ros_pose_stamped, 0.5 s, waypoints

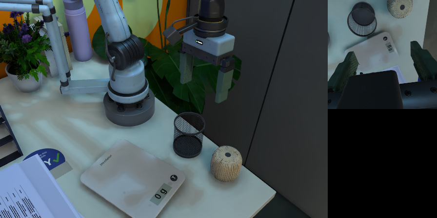R 209 171 995, 14 -3 -99, 81 59 10, 94. Camera 734 31 1414, -74 8 -67, 10 100 1
pose: {position: {x: 0.2089, y: 0.1714, z: 0.9947}, orientation: {x: 0.455, y: 0.888, z: 0.020, w: 0.070}}
gripper: {position: 0.0940}

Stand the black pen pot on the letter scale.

pose: {position: {x: 0.1695, y: 0.1380, z: 0.9022}, orientation: {x: 0.717, y: 0.688, z: 0.103, w: -0.052}}
